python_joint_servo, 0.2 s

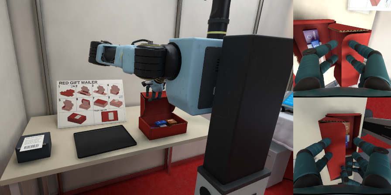R joints 87 26 -81 84 -83 104 59, 469 -92 1042, -21 0 -98, -98 -1 21, 45, tips 18 -31 131, 19 31 131, -19 31 131, -19 -31 131. L joints 93 27 -102 124 -126 85 101, 441 36 997, 53 0 -85, 85 0 53, 21, tips 19 20 131, 19 -17 130, -19 -17 130, -19 17 130. Torso joints 743. Base. Camera -403 460 1273, 87 -40 -28, -41 -91 4
right.servo_j([1.516, 0.454, -1.414, 1.472, -1.451, 1.810, 1.038])
right.gripper.move(0.045)
right.move_thumb(0.018, -0.031, 0.131)
right.move_index(0.019, 0.031, 0.131)
right.move_middle(-0.019, 0.031, 0.131)
right.move_ring(-0.019, -0.031, 0.131)
left.servo_j([1.624, 0.476, -1.777, 2.160, -2.196, 1.480, 1.765])
left.gripper.move(0.021)
left.move_thumb(0.019, 0.020, 0.131)
left.move_index(0.019, -0.017, 0.130)
left.move_middle(-0.019, -0.017, 0.130)
left.move_ring(-0.019, 0.017, 0.130)
torso.move(0.743)
base.move(0.000, 0.000, 0.000)

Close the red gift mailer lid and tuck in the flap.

right.servo_j([1.551, 0.388, -1.457, 1.334, -1.416, 1.805, 0.971])
right.gripper.move(0.046)
right.move_thumb(0.018, -0.032, 0.131)
left.servo_j([1.625, 0.475, -1.775, 2.156, -2.189, 1.481, 1.762])
left.gripper.move(0.025)
left.move_index(0.019, -0.020, 0.131)
left.move_middle(-0.019, -0.020, 0.130)
left.move_ring(-0.019, 0.020, 0.131)
torso.move(0.742)
